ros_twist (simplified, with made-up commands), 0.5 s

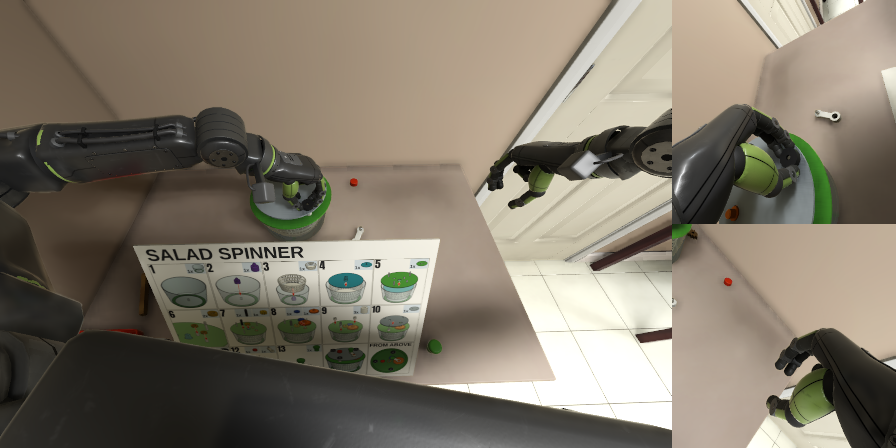R 453 -267 197, -1 0 -100, 90 45 -1, 33, tips 15 23 124, 24 71 125, 7 70 125, -10 40 66, -21 39 60. L 417 124 141, 1 0 -100, -61 79 -1, 17, tips 16 -31 124, 23 -64 126, 6 -61 125, -11 -43 56, -22 -41 51. Base. Head 9 56. Camera 93 10 560, 55 8 -83, 15 -99 0

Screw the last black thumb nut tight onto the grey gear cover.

right_twist: {linear: {x: 0.000, y: 0.000, z: 0.000}, angular: {x: 0.00, y: 0.00, z: 0.00}}
right_gripper: {position: 0.033}
right_thumb: {thumb_x: 0.000, thumb_y: 0.000, thumb_z: 0.000}
right_index: {index_x: 0.000, index_y: 0.000, index_z: 0.000}
right_middle: {middle_x: 0.000, middle_y: 0.000, middle_z: 0.000}
right_ring: {ring_x: 0.000, ring_y: 0.000, ring_z: 0.000}
right_little: {little_x: 0.000, little_y: 0.000, little_z: 0.000}
left_twist: {linear: {x: 0.000, y: 0.000, z: 0.000}, angular: {x: 0.00, y: 0.00, z: -0.49}}
left_gripper: {position: 0.002}
left_thumb: {thumb_x: -0.004, thumb_y: 0.001, thumb_z: 0.000}
left_index: {index_x: 0.000, index_y: 0.000, index_z: 0.000}
left_middle: {middle_x: 0.000, middle_y: 0.000, middle_z: 0.000}
left_ring: {ring_x: 0.000, ring_y: 0.000, ring_z: 0.000}
left_little: {little_x: 0.000, little_y: 0.000, little_z: 0.000}
cmd_vel: {linear: {x: 0.000, y: 0.000}, angular: {z: 0.000}}
head: {pan: 0.00, tilt: 0.00}
